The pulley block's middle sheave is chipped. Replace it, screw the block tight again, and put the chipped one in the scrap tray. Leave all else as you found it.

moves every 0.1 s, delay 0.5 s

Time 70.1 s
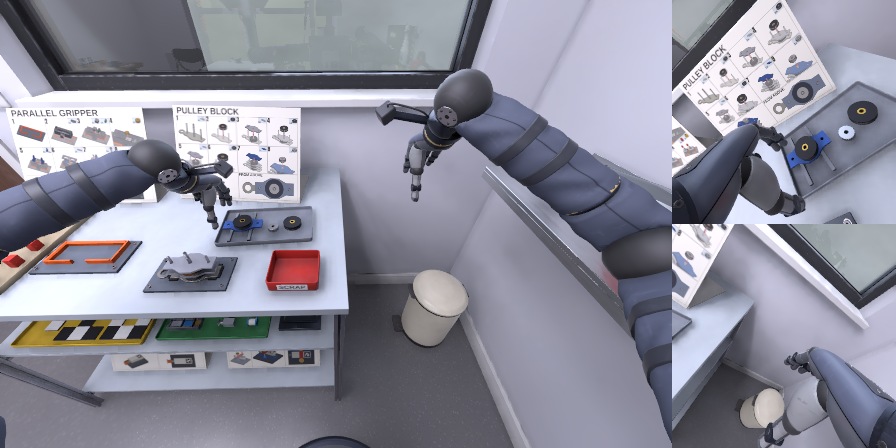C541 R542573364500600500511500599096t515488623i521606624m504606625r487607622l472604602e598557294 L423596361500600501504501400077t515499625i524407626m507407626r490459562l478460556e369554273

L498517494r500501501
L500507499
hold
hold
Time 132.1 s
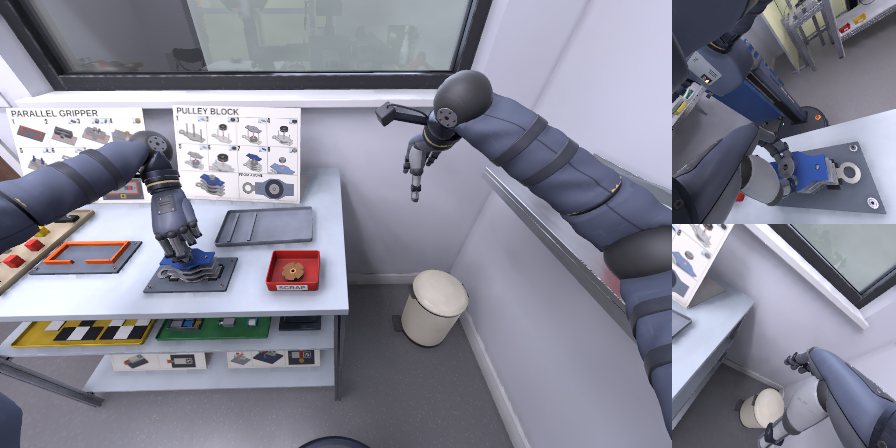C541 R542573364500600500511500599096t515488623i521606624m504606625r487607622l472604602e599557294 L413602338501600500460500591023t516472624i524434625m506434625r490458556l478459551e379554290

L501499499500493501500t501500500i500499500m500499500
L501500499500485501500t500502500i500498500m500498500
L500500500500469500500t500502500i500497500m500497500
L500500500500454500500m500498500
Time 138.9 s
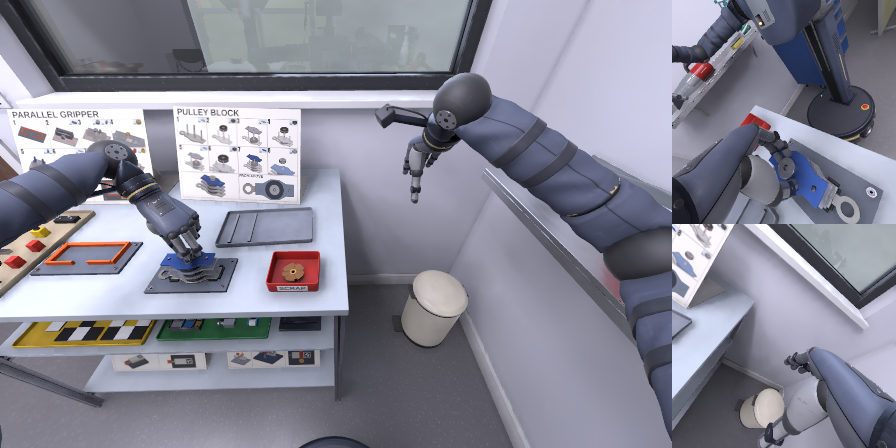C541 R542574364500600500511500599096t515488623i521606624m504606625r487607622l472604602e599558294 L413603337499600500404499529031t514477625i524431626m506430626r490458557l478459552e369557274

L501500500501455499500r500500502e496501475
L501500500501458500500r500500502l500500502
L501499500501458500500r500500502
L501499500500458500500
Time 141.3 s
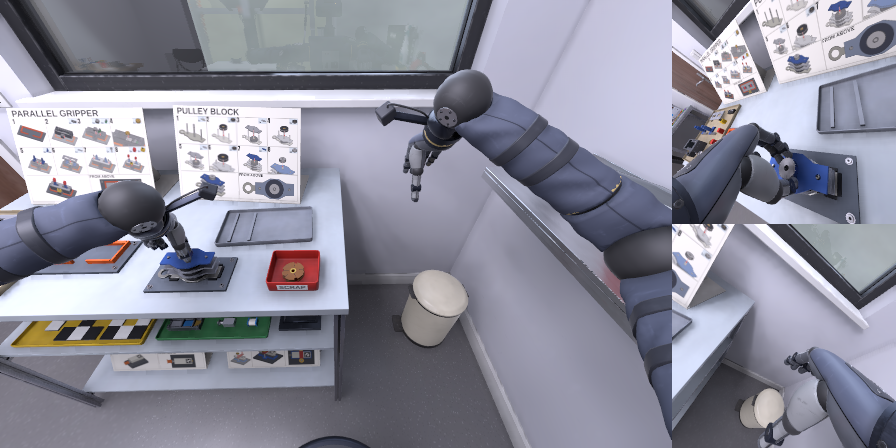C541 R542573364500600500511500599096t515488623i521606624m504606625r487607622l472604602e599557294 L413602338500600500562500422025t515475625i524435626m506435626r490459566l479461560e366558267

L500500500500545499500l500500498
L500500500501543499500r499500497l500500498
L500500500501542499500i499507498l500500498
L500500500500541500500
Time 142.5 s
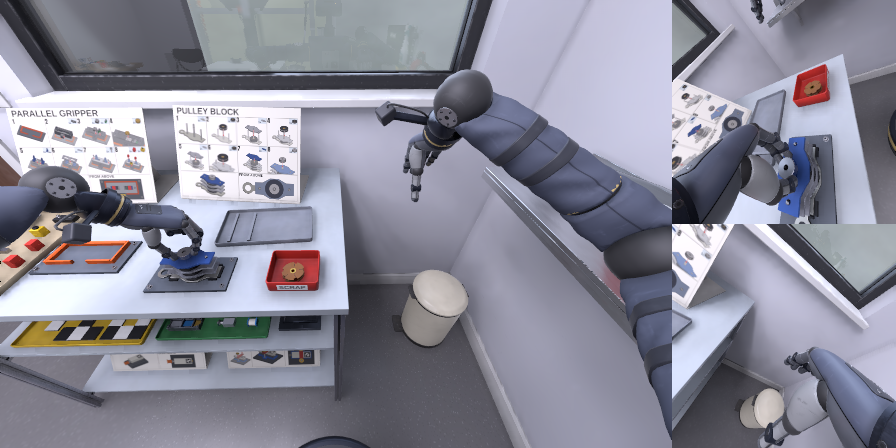C541 R542573364500600500511500599096t515488623i521606624m504606625r487607622l472604602e599557294 L413602338500600500408500461023t516472624i524434625m507435625r490459557l479459552e363557258

L501500499500549501500
L500500499500542501500
L500500500500536501500e515495521
L501500500500531501500e512483518
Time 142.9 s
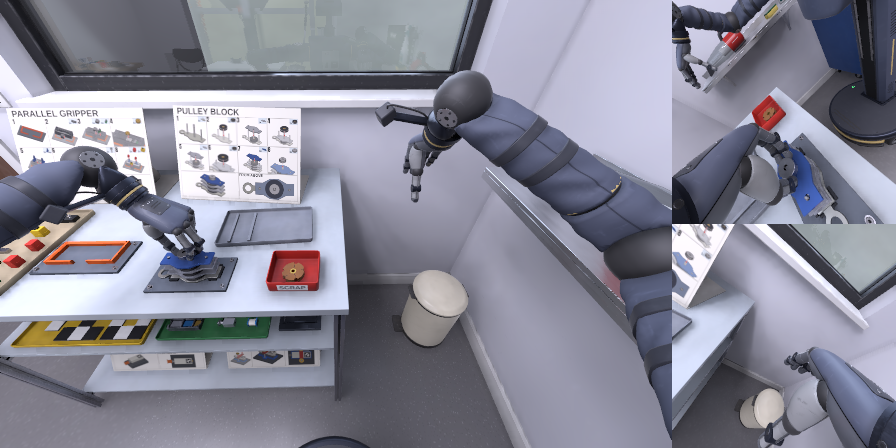C541 R542573364500600500511500599096t515488623i521606624m504606625r487607622l472604602e599557294 L413602338501600500406501534023t516472624i524435625m507435625r490458556l478459551e370560275

L500500499500519502500
hold
hold
hold
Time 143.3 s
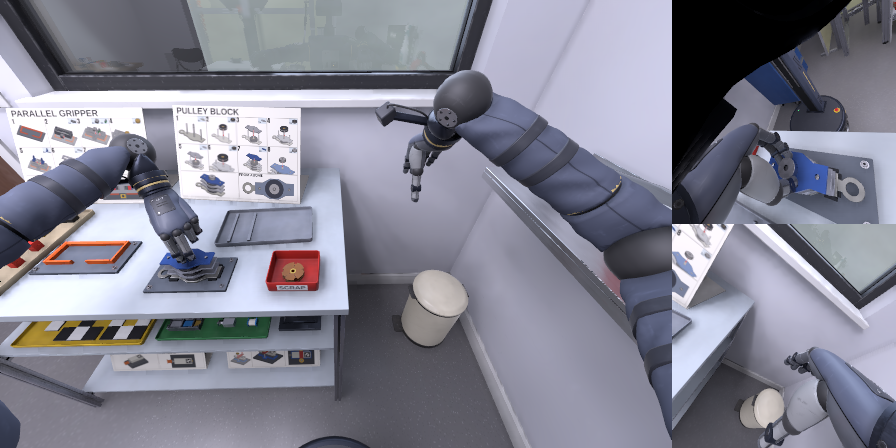C541 R542573364500600500511500599096t515488623i521606624m504606625r487607622l472604602e599557294 L413602338501600500445500584023t516473624i524435625m507435625r490458556l478458551e378559287

L500499500500499500500t499488497i499505499m500504498r500499500
L500499500500498500500t500496499i500502499m500502499
L500500499500493500500t500501500i500499500m500499500r500501500
Re501500500 L500500499500485500500t500502500i500498500m500498500r500501500e494497493
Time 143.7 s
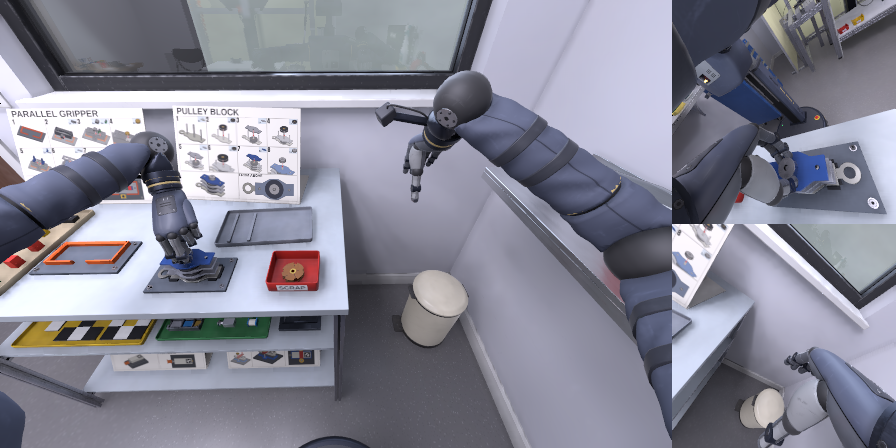C541 R542573364500600500511500599096t515488623i521606624m504606625r487607622l472604602e599557294 L413602338500600500460500592023t516473624i524435625m507435625r490458556l478458551e379556290

L500500500500469500500t500503500i500497500m500497500
L500500500500454500500t501503500i500497500m500497500
L499500499500447500500
L499499499500445500500t500501500m500498500r500500503l500501501
L500499499501444500500t499500500r500501503l501502505
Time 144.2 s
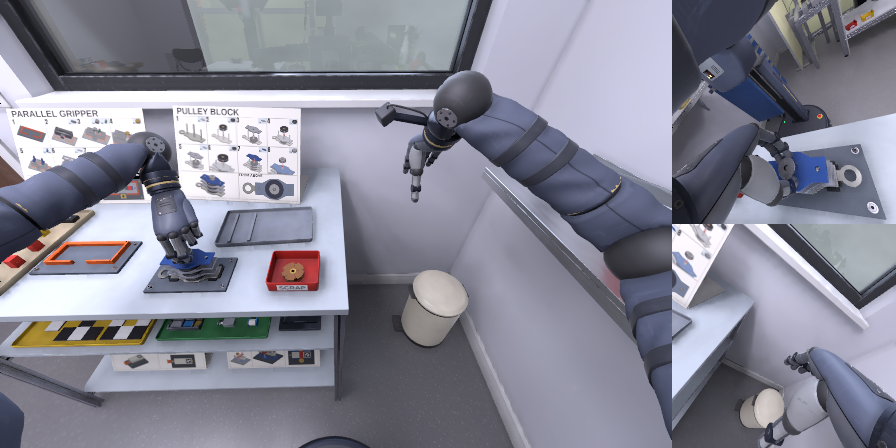C541 R542573364500600500511500599096t515488623i521606624m504606625r487607622l472604602e599557294 L413602337500600500449500586027t515475625i524434625m507434625r490458556l478458551e378556288

L500500499501444500500t499499500i499499500r500501507l500501504
L500499500501446499500l500501503
L500499500501448499500r500501504l500500502
L500500500501451500500r500500502
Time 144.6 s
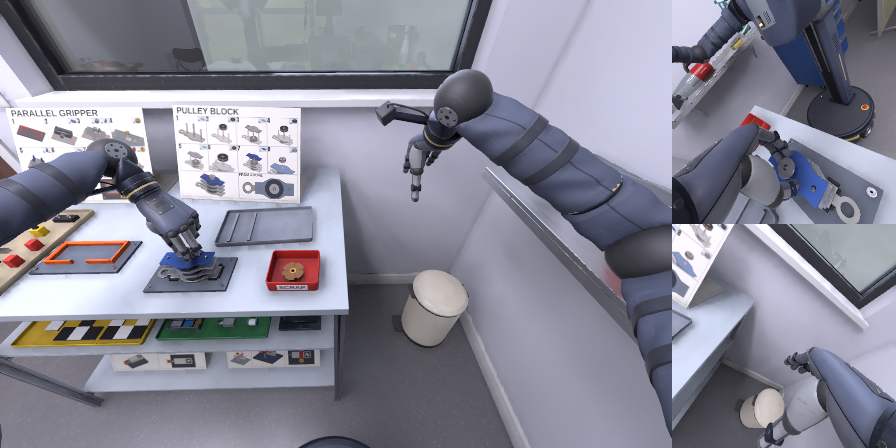C541 R542573364500600500511500599096t515488623i521606624m504606625r487607622l472604602e599557294 L413602338499600499404499529032t516478625i524431625m507431625r490459557l478459551e369556274

L501500500501455500500r500500502l501500502
L501499500501457500500
L501499500501458500500r500500502l500500502
L500500500501458500500
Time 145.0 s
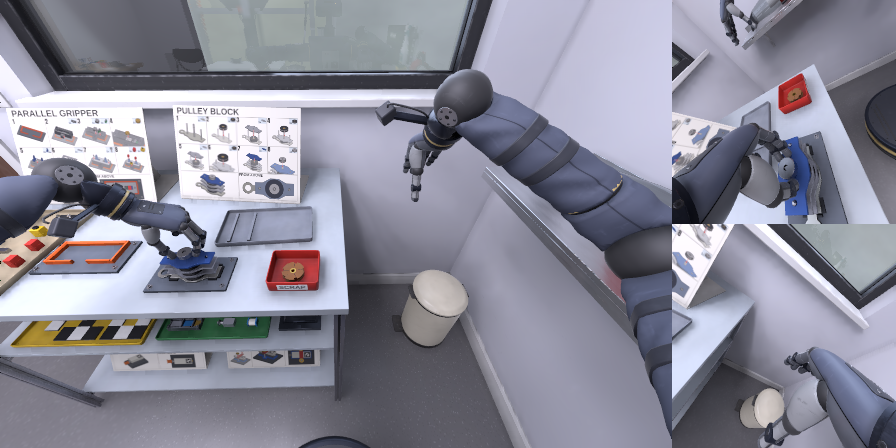C541 R542573364500600500511500599096t515488623i521606624m504606625r487607622l472604602e599557294 L413602338499600499413499450032t515477625i523430625m507430625r490460563l478460556e362556256

L500500500500456500500
L501500500500453500500l500500501
L501500500500451500500e506501535
L500500501500448500500
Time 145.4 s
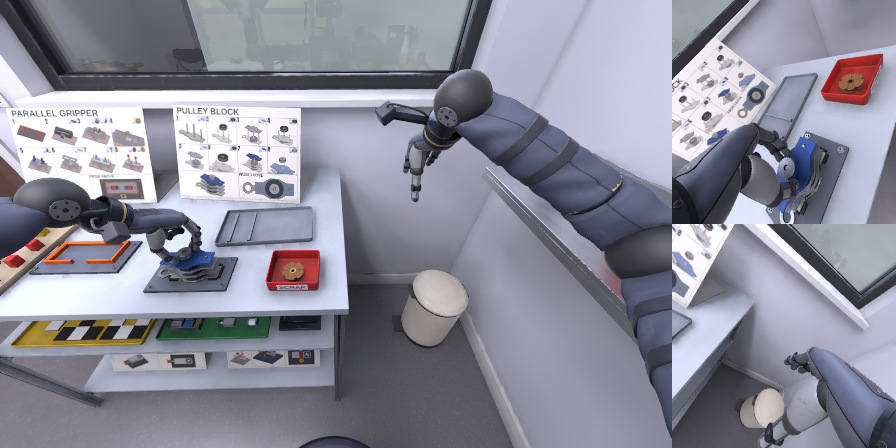C541 R542573364500600500511500599096t515488623i521606624m504606625r487607622l472604602e599557294 L413602338499600500462499408032t515477625i523430625m507430625r490460565l479460558e361555248

L500500501500456501500
L500500500500476501500
hold
hold
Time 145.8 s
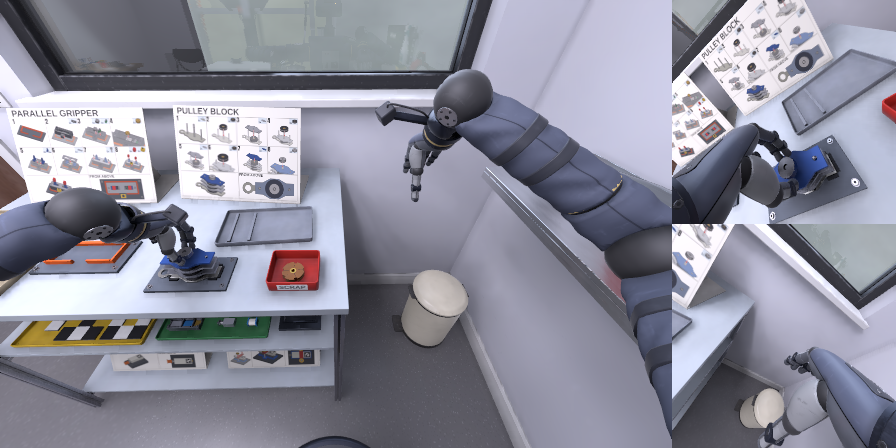C541 R542573364500600500511500599096t515488623i521606624m504606625r487607622l472604602e599557294 L413602337500600500529500404032t515477625i523430625m507430625r490460566l478460559e362556256

L500500499
Le501493502
hold
hold
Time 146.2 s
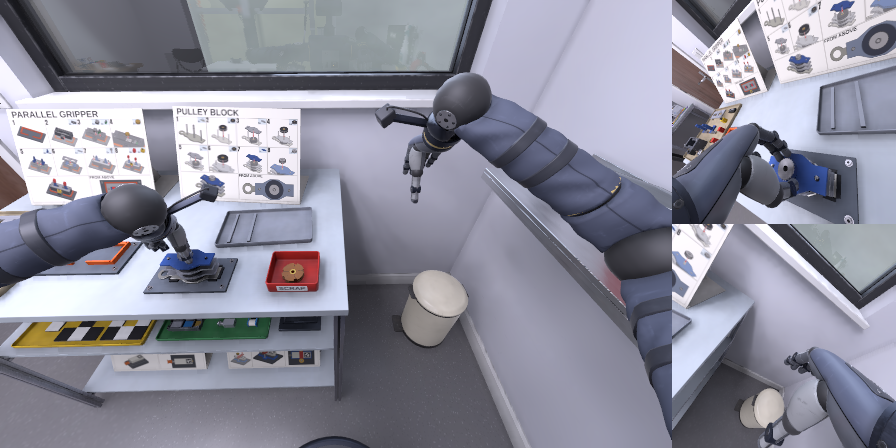C541 R542574364500600500511500599096t515488623i521606624m504606625r487607622l472604602e599557294 L413603338500600501565501424032t515477625i523430625m507430625r490460566l478460559e366558267

L500500499499501500500t500496500i500503500m500503500
Lt500494500i500504500m500505500
L500500500500501500500i500505500
L500500500500502500500t500499500i500505500m500502500
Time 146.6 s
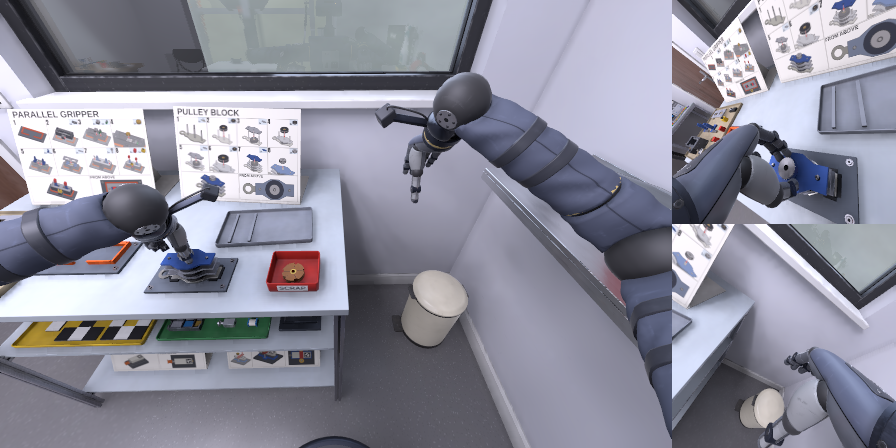C541 R542574364500600500511500599096t515488623i521606624m504606625r487607622l472604602e599557294 L413603338500600501565501424032t515477625i523430625m507430625r490460566l478460559e366557268

L500500500500503500500t500498500i501500500
L500500500500507500500t500492498i500502499m500503499r500500499
L500501500500524500500t501486497i499504499m499506498r500500497l501500498
L500501499500541500500t501483495i499506498m499507497
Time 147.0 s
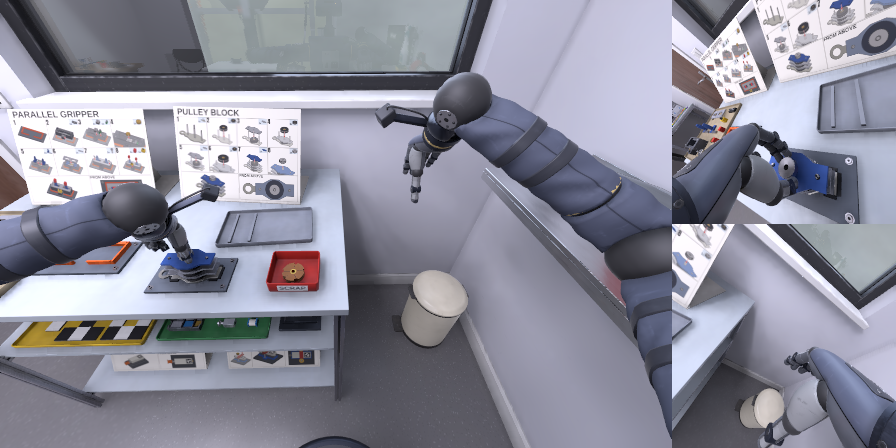C541 R542574364500600500511500599096t515488623i521606624m504606625r487607622l472604602e599557294 L413603338500600500564500423026t515474625i523433625m507433626r490460566l478460559e366557268

L499500499500547499500r500500497l501500497
L499500500500548499500i499507498m500508497r500500497
L499500500501546499500t499486496l500500498e496501476
L499500501501543499500t498486496r500500497l500500498
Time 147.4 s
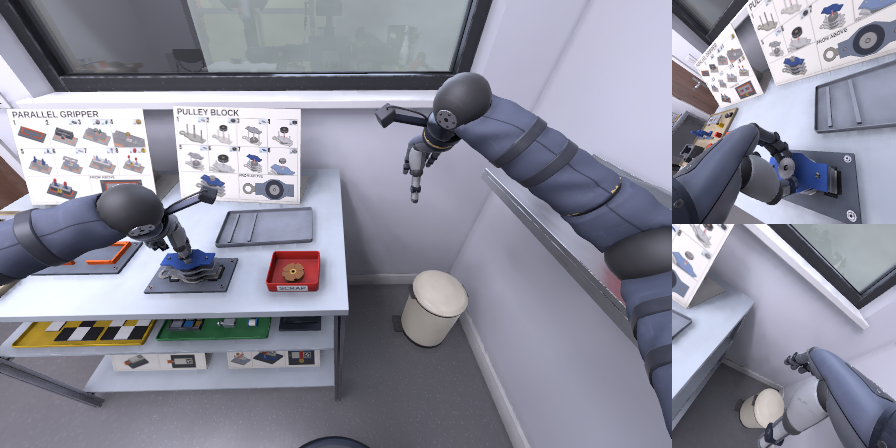C541 R542574364500600500511500599096t515488623i521606624m504606625r487607622l472604602e599557294 L413603338500600500549500413024t516473625i524434625m506434625r490460565l478460559e364557263

L499499501501541500500r500500497l500500498
L500500501501541500500
L500500501500543499500r500499497l500499498
L500500501500546499500
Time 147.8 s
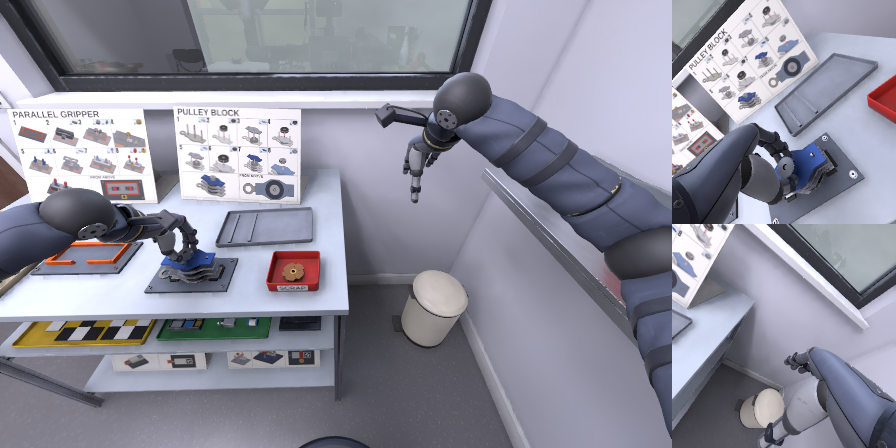C541 R542573364500600500511500599096t515488623i521606624m504606625r487607622l472604602e599557294 L414602337500600499482499402023t517471624i524434625m506434625r490460562l479460556e361556249

L500500501500549500500
L500500500500550500500t497485496r499499499l500499498
L501500500499550499500
Re500500501 L501500500499551500500e516493544
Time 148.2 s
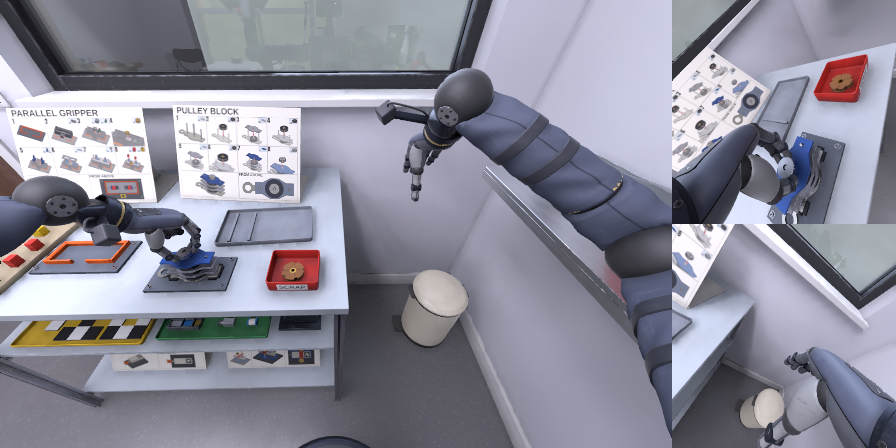C541 R542573364500600500511500599096t515488623i521606624m504606625r487607622l472604602e599557294 L413602338499600500428499431023t517472624i524434625m506434625r491460559l479460554e361556251

L501500500500551500500r500499499
L501499500500550500500
Re500501501 L501500500499550500500e523499539
L502500500499551501500
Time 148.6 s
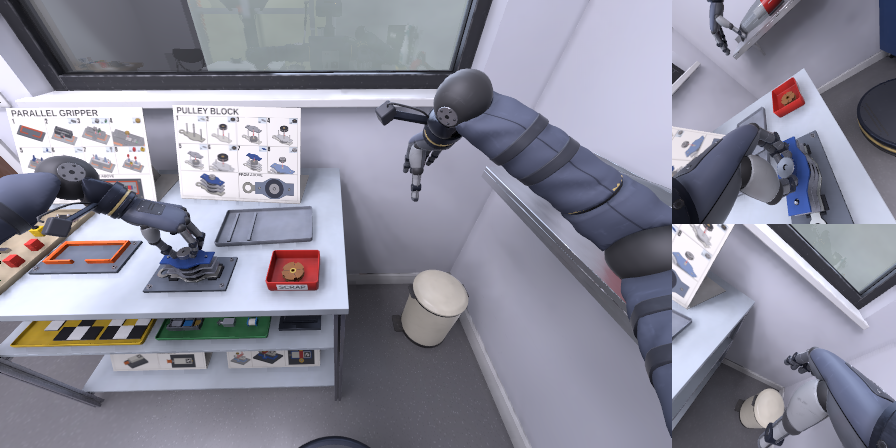C541 R542573364500600500511500599096t515488623i521606624m504606625r487607622l472604602e599557294 L413602337500600500400500497023t516472624i524434625m506434625r490459557l478459551e365558266

L502499500499546501500
L501500500499528501500
hold
L501499499
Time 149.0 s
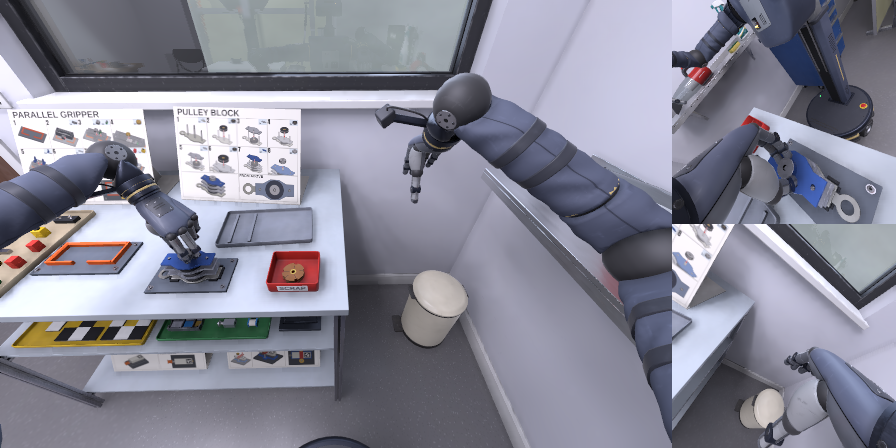C541 R542573364500600500511500599096t515488623i521606624m504606625r487607622l472604602e599557294 L413603337501600501425500566023t515472625i524435625m506434625r490458556l478458551e374556282

hold
Lt499489497i499504499m500505499r500499500
Lt500497500i500501500m500501500r500499500
L501500499500498500500t500501500i500499500m500499500r500501500
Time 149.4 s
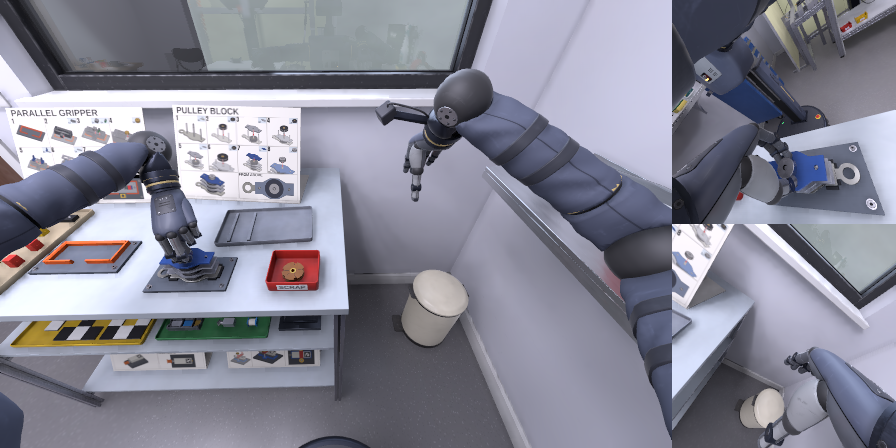C541 R542573364500600500511500599096t515488623i521606624m504606625r487607622l472604602e598557294 L413602338500600501459500591023t515472625i524435625m506434625r490458556l478458551e379556290

L501500499500493500500t500502500i500498500m500498500r500501500
L501500500500484500500t500503500i500496500m500496500
L500500500500467500500m500497500e485499482
L499500499500453500500i500499500
L499499499500446499500t500501500r500500501l500500501
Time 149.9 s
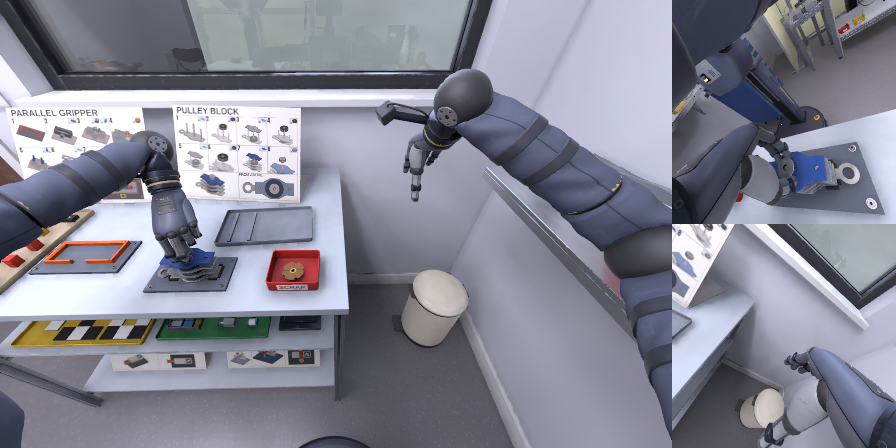C541 R542573364500600500511500599096t515488623i521606624m504606625r487607622l472604602e599557294 L413602338500600500459500591024t515473625i524434625m506434625r490457556l478458551e379556290

L499499499501445499500r500500503l500500503
L499499500501445500500i500499500r500501504l500501503
L500499500501445500500r500501507l501502506
L500500499501445499500l500501503
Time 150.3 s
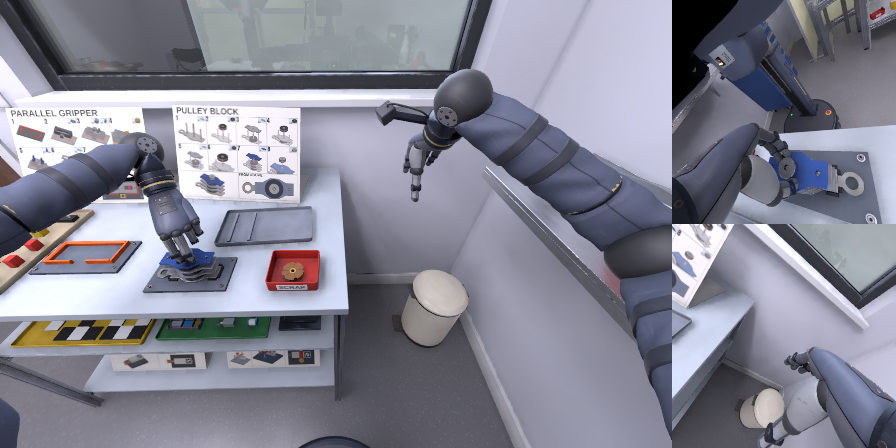C541 R542573364500600500511500599096t515488623i521606624m504606625r487607622l472604602e598557294 L413603337499600500429499571031t515476625i524430625m506430625r490458556l478458551e374556282

L500500499501447499500t500500499l500500503
L500499500501452499500r500500502l500500502
L501499500501456500500r500500502
L501499500500457500500
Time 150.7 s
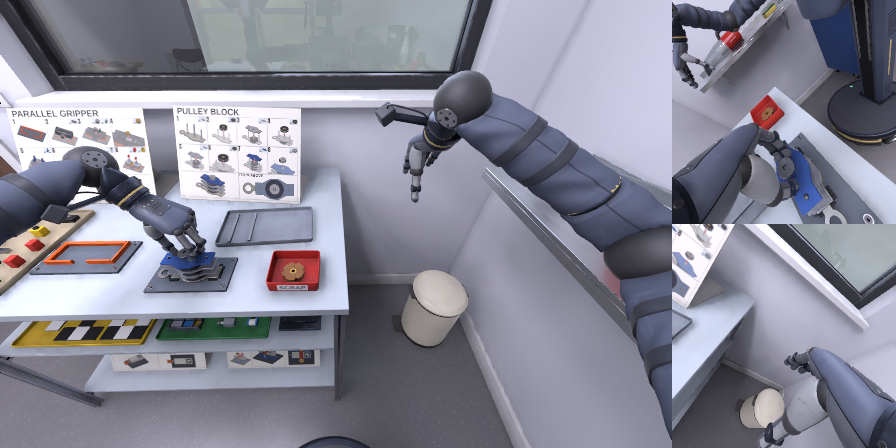C541 R542573364500600500511500599096t515488623i521606624m504606625r487607622l472604602e599557294 L413602338499600500400499496032t515477625i524431625m506430625r490459560l478459554e365557264

L501499500500457500500l501500501
L501500500501458500500
L500500500501456500500l500501501
L500500500500453500500
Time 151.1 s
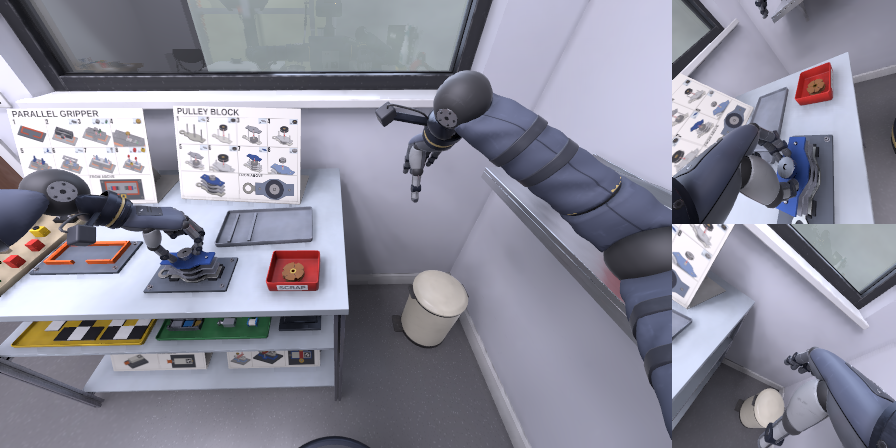C541 R542573364500600500511500599096t515488623i521606624m504606625r487607622l472604602e599557294 L413603338500600500430500429032t515477624i524430625m506430625r490460565l478460558e361556250

L500500501500450500500
L501500501500448500500
L501500501500458501500
L500500500499479501500
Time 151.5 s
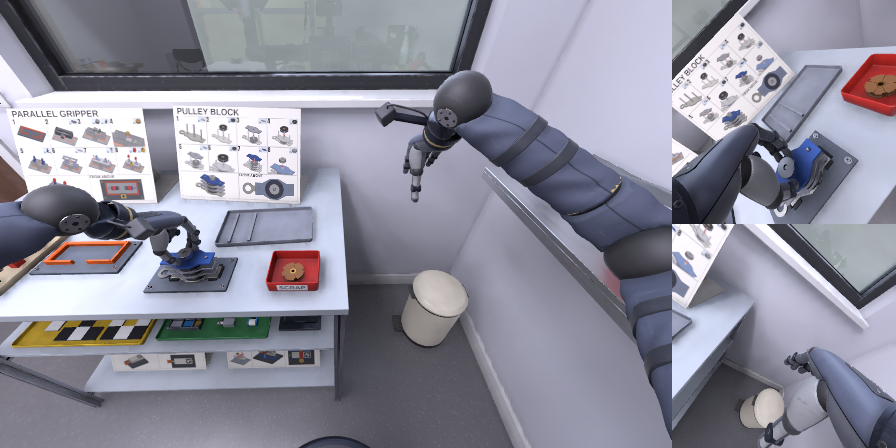C541 R542573364500600500511500599096t515488623i521606624m504606625r487607622l472604602e599557294 L413603337500600500486500401032t515477624i524430625m506430625r490459566l479460559e361556250

L499500499499494501500
hold
hold
hold
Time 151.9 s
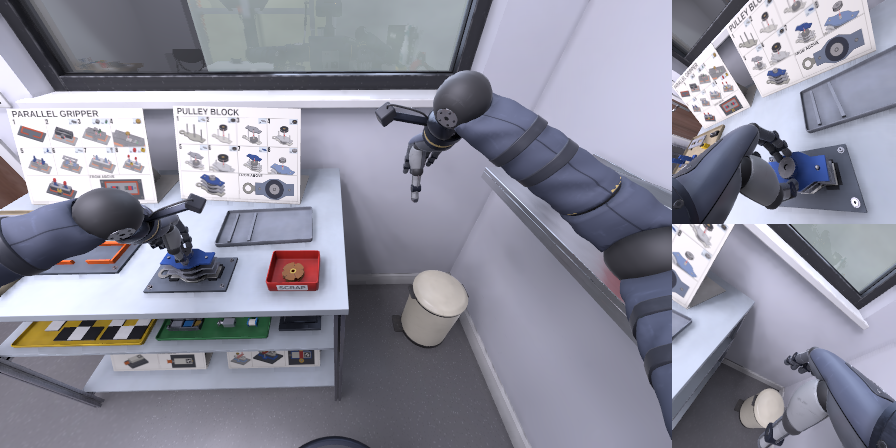C541 R542573364500600500511500599096t515488623i521606624m504606625r487607622l472604602e599557294 L414602337501600501556500417032t515477624i524430625m506430625r490460566l478461560e365558266

L501500501t500497500i500504500m501504500
L501500500500501500500t500496500m501505500
L500500500500502499500i500504500m500505500
L500500500500502500500t500497500i500505500m499500500
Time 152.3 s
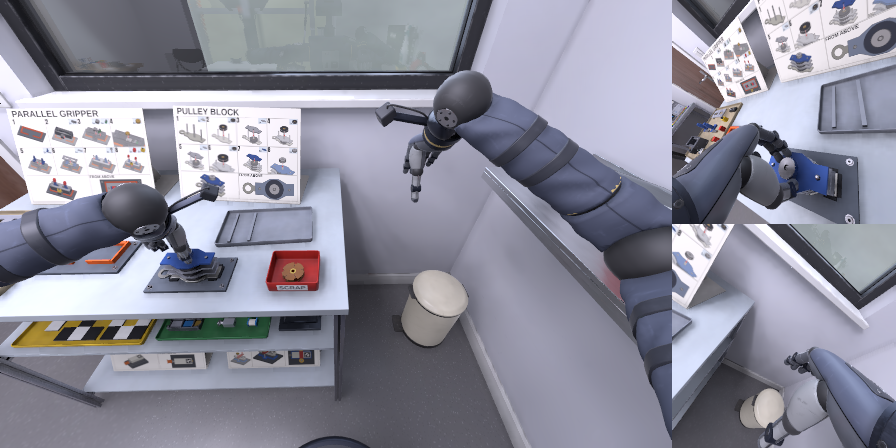C541 R542573364500600500511500599096t515488623i521606624m504606625r487607622l472604602e599557294 L413602338500600501565501424032t515477624i524430625m506430625r490459566l478461560e366558268

L500500500500503500500t500501500
L501500500500508500500t500499500i499500500m500502499
L500500499500524500500t500494499i499502499m500505499r500500499l501500499
L500500499500540500500t501489498i499504499m500507498r500500497l501499497
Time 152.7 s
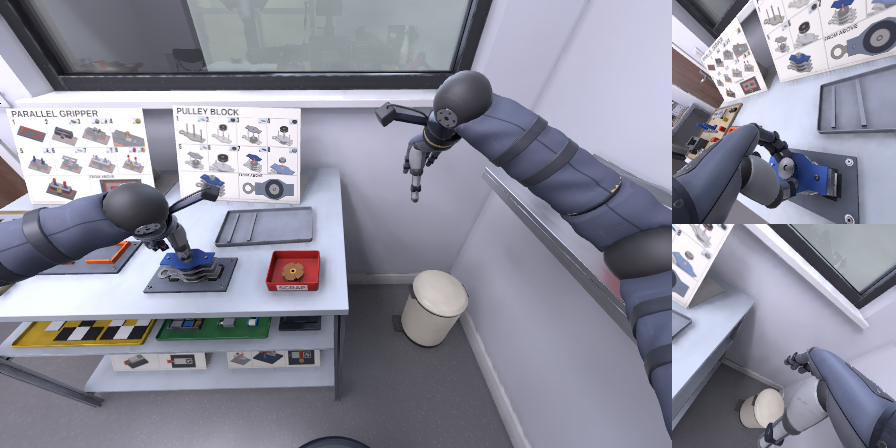C541 R542573364500600500511500599096t515488623i521606624m504606625r487607622l472604602e599557294 L413602338500600500564500423027t515475624i524433625m507433626r490459566l478461560e366558267

L500499498500547500500m500505498
L500499499500548499500t499488497i500506498m500506498r500500497
L500500500500546499500t498488497i499507498m500507498r500500497l501500498
L499499500501543499500l500500498
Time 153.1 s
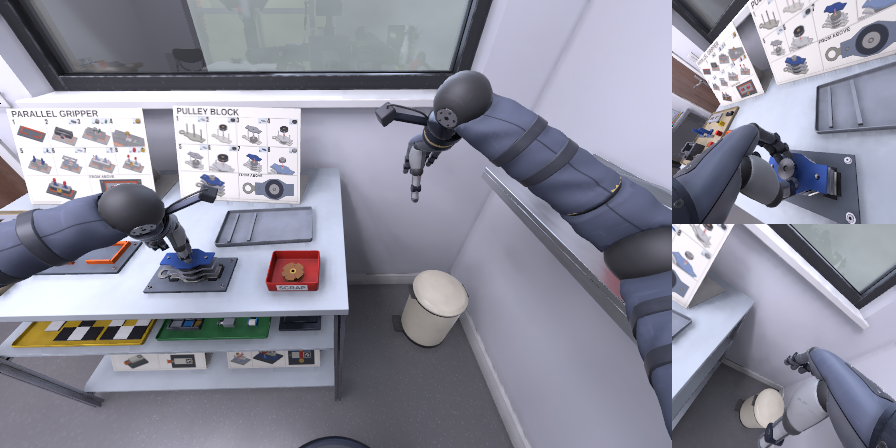C541 R542573364500600500511500599096t515488623i521606624m504606625r487607622l472604602e598557294 L414603338500600500555500417026t515475624i523434626m506433625r490460566l478461560e364558262

L499499500501541499500r500500497l500500498
L499499500501541500500m500507497r500500497l500500498
L499499501500543500500
L500500501500546499500r500499497l500499498
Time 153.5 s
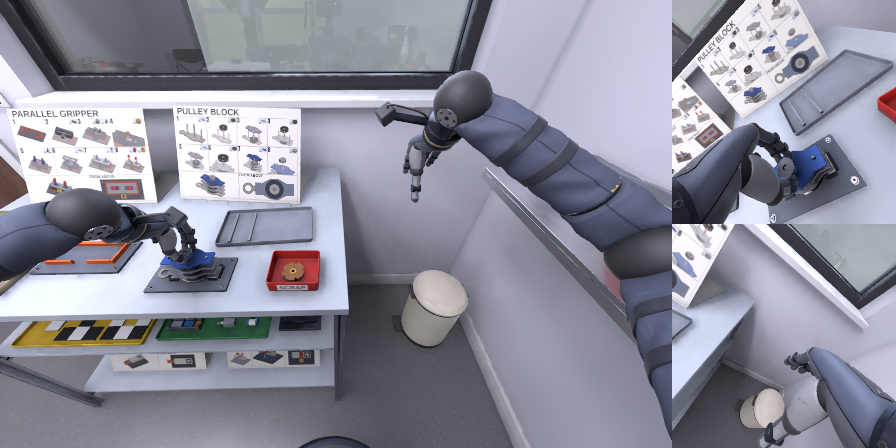C541 R542573364500600500511500599096t515488623i521606624m504606625r487607622l472604602e599557294 L414603338500600499490499401023t517473624i524435625m506434625r490459563l479460557e361555249

L500499501500549499500
L500499500500550500500e509506538
L501499500500550500500t498487496r499499499l500499498
L501499501499550500500
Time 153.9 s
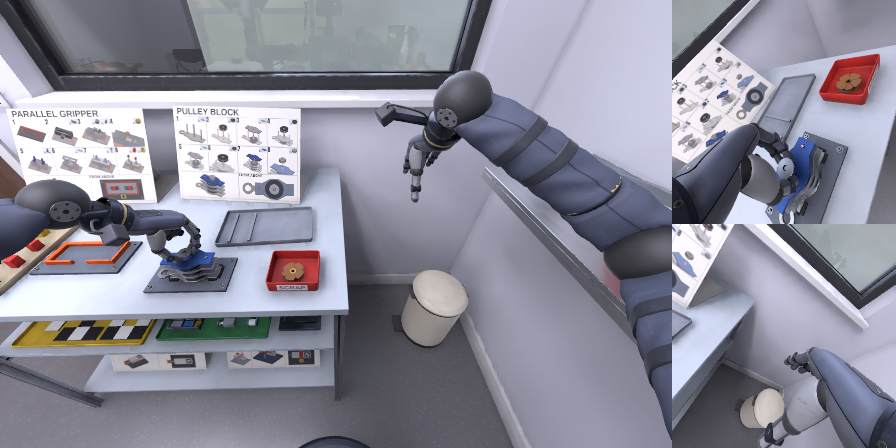C541 R542573364500600500511500599096t515488623i521606624m504606625r487607622l472604602e599557294 L413603337499600500434499425023t517473624i523435625m506435625r491460559l479460554e361556251

L501499501499551500500e520504545
L501499501500551500500r500499499
L501499500500549500500
L501499500499543500500
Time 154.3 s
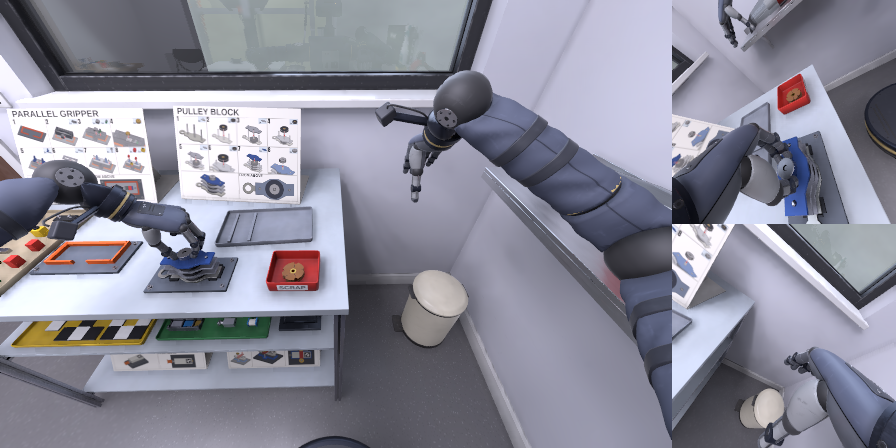C541 R542573364500600500511500599096t515488623i521606624m504606625r487607622l472604602e599557294 L413603337499600501401499488023t516473624i523435625m506435625r491459557l479459552e365559266

L502499500499538501500e517494524
Re501500500 L502499500500531501500t497487497i500506498e513483518
L501498500500518501500
hold
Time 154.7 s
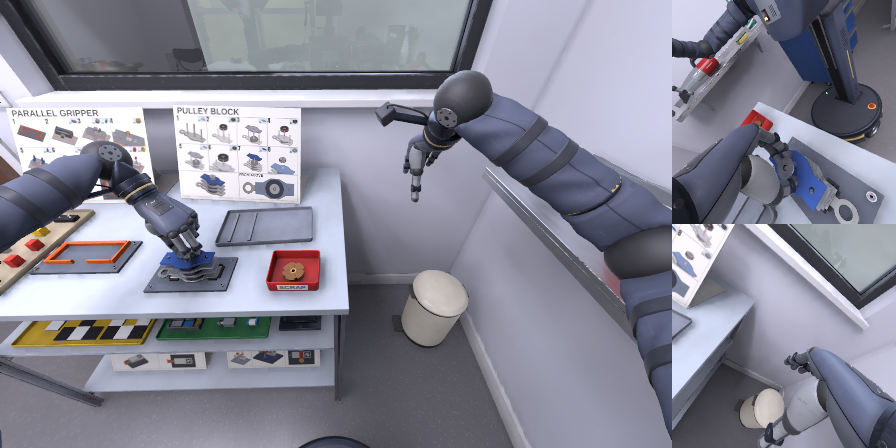C541 R542573364500600500511500599096t515488623i521606624m504606625r487607622l472604602e599557294 L413602338500600501419500559023t516473624i523435625m506435625r490458556l478459551e374560282

hold
Lt498488497i499505499m500505498
L501499500500498500500t499495499i499502500m500503500
L501499500500493500500t500501500i500499500m500500499
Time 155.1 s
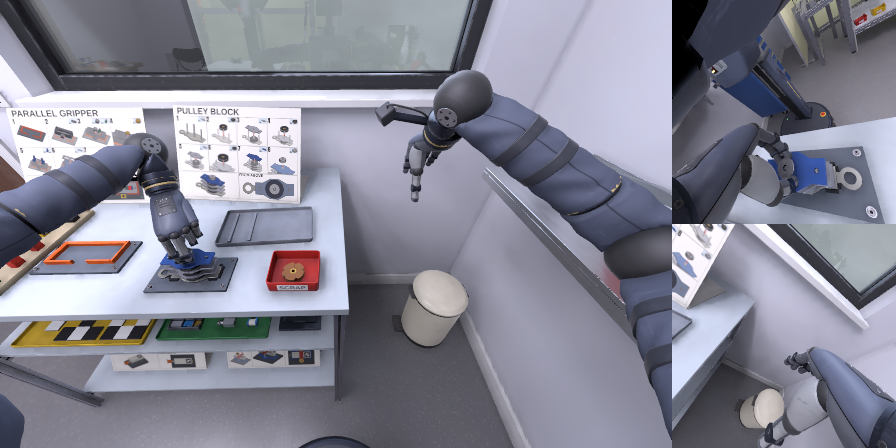C541 R542573364500600500511500599096t515488623i521606624m504606625r487607622l472604602e599557294 L413603338500600501457499590023t516473624i524435625m506435625r490457556l478459551e379556290

L501499500500485500500t500502500i500499500m500499500
L501499500500469500500t500503500i500497500m500497500e487499484
L500500499500454500500t500502500m500497500
L499500499500447500500
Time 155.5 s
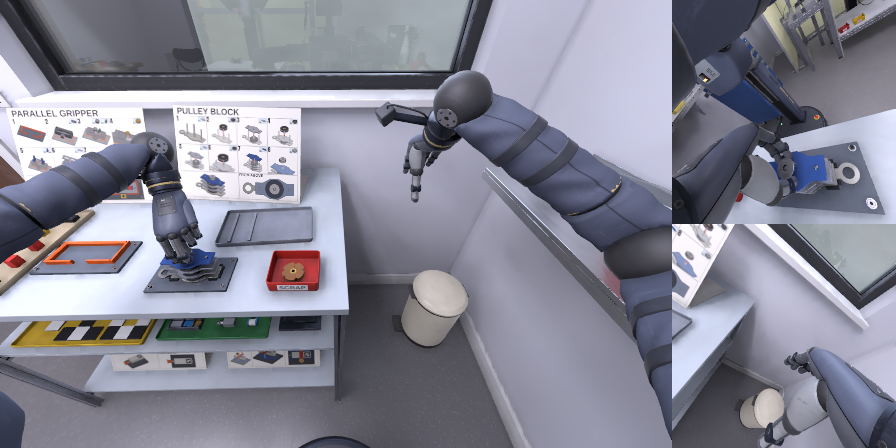C541 R542573364500600500511500599096t515488623i521606624m504606625r487607622l472604602e599557294 L413603338500600500459500591023t515473624i524435625m506435625r490457556l478459551e379556290

L499500499500445499500i500499500r500502502l500501501
L499500499500444499500i500499500m500499500r500502506l500502505
L500500499500445500500r500500505l500501504
L500499499501446500500i499499500r500501504l501501506
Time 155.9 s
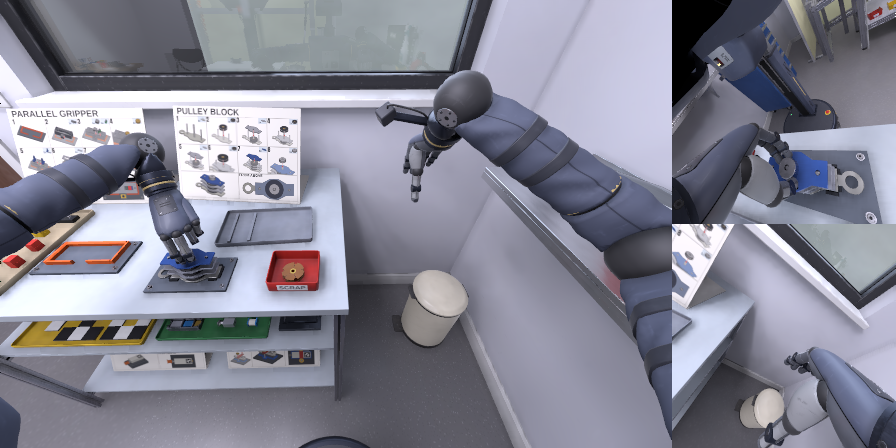C541 R542573364500600500511500599096t515488623i521606624m504606625r487607622l472604602e598557294 L413602338499600500430499572028t515476624i524432625m506432625r490457556l478459551e374556283

L500499500501447500500r500500502
L500500500501451499500r500500502l501501504
L500500499501455499500r500500502l500500502
L500500499501457500500r500500502
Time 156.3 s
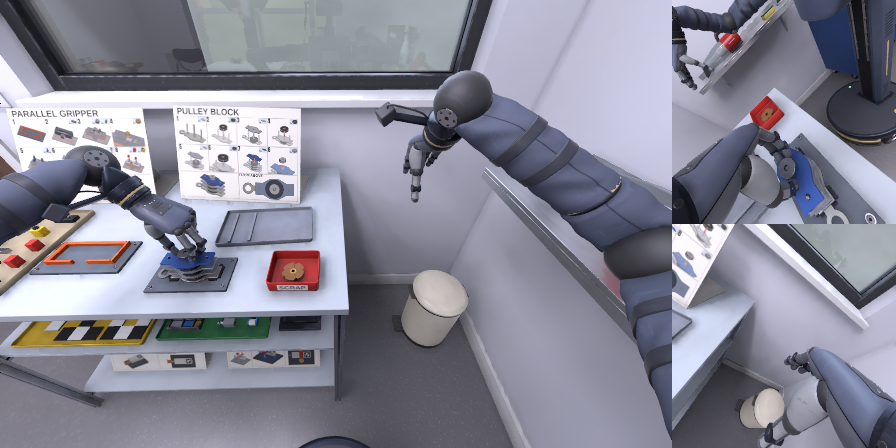C541 R542573364500600500511500599096t515488623i521606624m504606625r487607622l472604602e599557294 L413603338499600499400499498031t515477624i524431625m506430625r490459559l478460553e365557264

L501500500501458500500r500500502l500500501
L501500500500458500500r500500502
L500500500500456500500
L500500501500454500500
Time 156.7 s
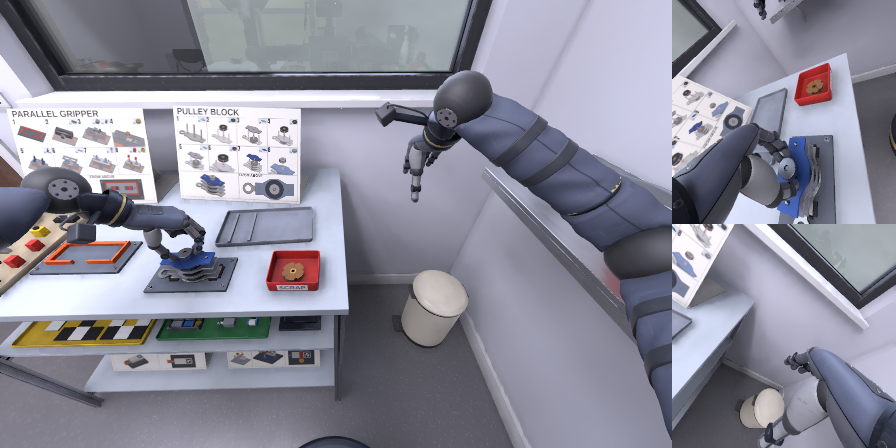C541 R542573364500600500511500599096t515488623i521606624m504606625r487607622l472604602e599557294 L413603338500600499429499429032t515477624i523430626m506430625r490459563l479461558e361556250

L501500501500451500500
L501500500500447500500
Re500500501 L500500500500456501500e513497543
L500499500499477501500
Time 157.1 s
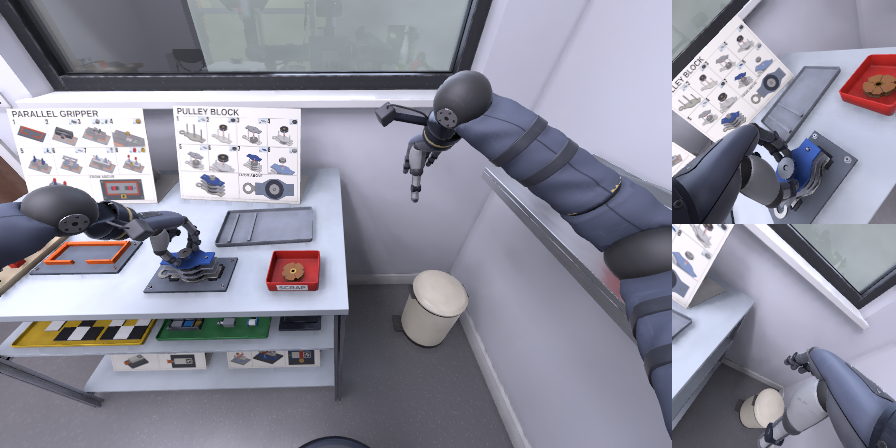C541 R542573364500600500511500599096t515488623i521606624m504606625r487607622l472604602e599557294 L413603337500600500485500401032t515477624i523430626m506430625r490459565l479461560e361556250

L500499500499493501500
hold
hold
hold
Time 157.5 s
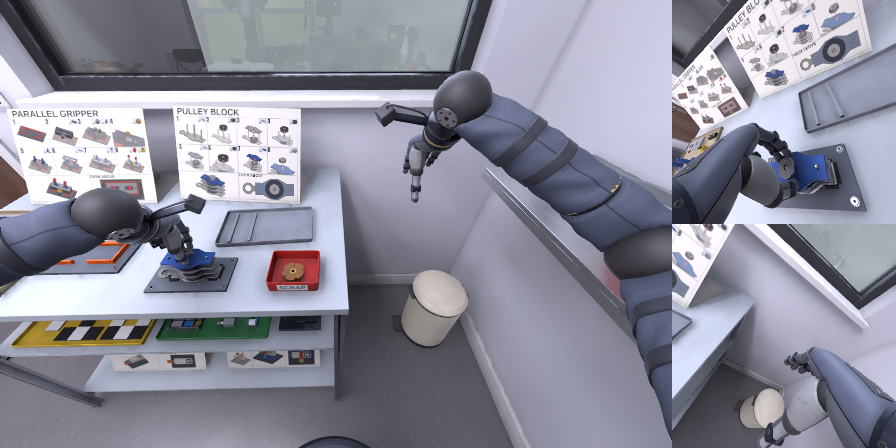C541 R542573364500600500511500599096t515488623i521606624m504606625r487607622l472604602e599557294 L414603337501600501555500417032t515477624i523430626m506430625r490459566l479461560e365557266

L500500500500501500500t500496500i500504500m501503500
Lt500495500i500505500m501505500
L500500500500501500500t500495500i500505500
L500500500500502500500t499500500i500506500m499500500
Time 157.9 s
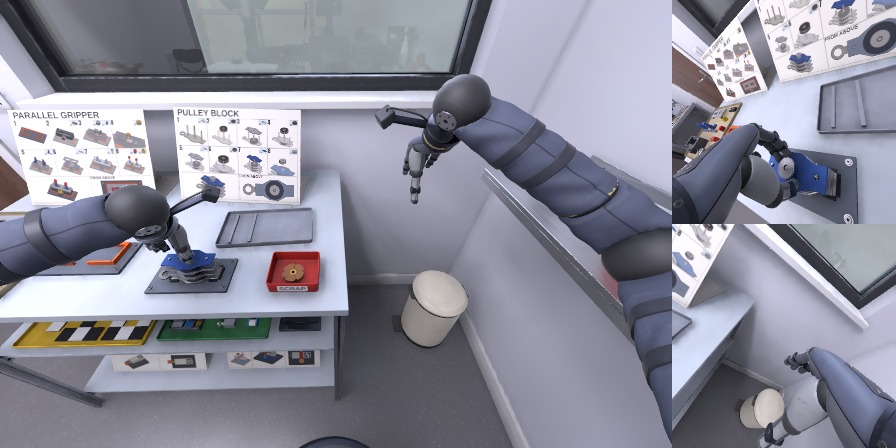C541 R542574364500600500511500599096t515488623i521606624m504606625r487607622l472604602e599558294 L413603338500600500565500424032t515477624i523430626m506430625r490459566l479461560e366557268

L500500500500503500500t500495499i500503499m499502499
L500500499500507500500t501489497i500504498m500504498r500500498l500500498
L500500499500524500500t501488497m500505498r500500497l501500497
L500500499500541500500t500491498m500503499
